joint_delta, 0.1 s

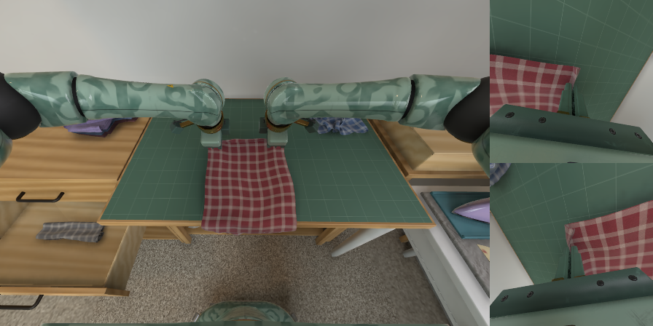R joints 102 23 -103 94 90 -84 12, 595 -83 877, 41 0 -91, -91 1 -41, 2. L joints 104 23 -106 95 90 -82 12, 591 86 875, 40 0 -91, 91 0 40, 2. Torso joints 253. Base. Head 0 52. Camera 178 0 1281, 62 0 -78, 0 -100 0

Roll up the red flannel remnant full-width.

R466488495464372549504500 L464490496468367549510498 B500500500 E500500
